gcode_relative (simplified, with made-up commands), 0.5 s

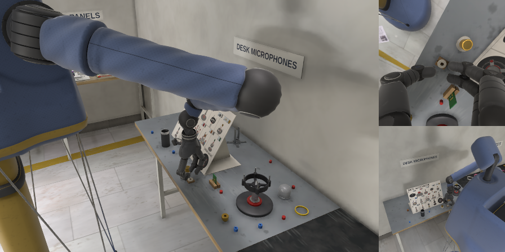R 524 -240 38, 2 -1 -100, 94 33 1, 22, tips 0 -23 158, 15 22 160, -15 22 160. Base. Camera -54 -1106 797, 49 74 -45, 82 -57 -3

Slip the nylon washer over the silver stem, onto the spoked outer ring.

G91 G1 X0.2 Y0.5 Z-5.0 A0.0 B0.0 C0.0 S22.8
